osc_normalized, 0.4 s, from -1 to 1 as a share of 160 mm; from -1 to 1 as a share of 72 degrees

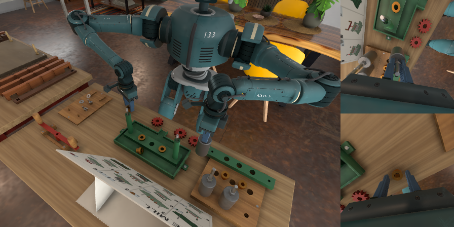R 296 -234 833, 0 0 -100, -49 -87 0, 44. L 431 169 969, 1 0 -100, -100 5 -1, 16. Base. Camera 846 181 1475, -66 -24 -72, -38 92 5

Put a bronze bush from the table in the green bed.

[-0.002, 0.000, -0.021, 0.000, 0.000, 0.000, 0.21, 0.000, 0.000, 0.000, 0.000, 0.000, 0.000, 1.00, 0.000, 0.000, 0.000]
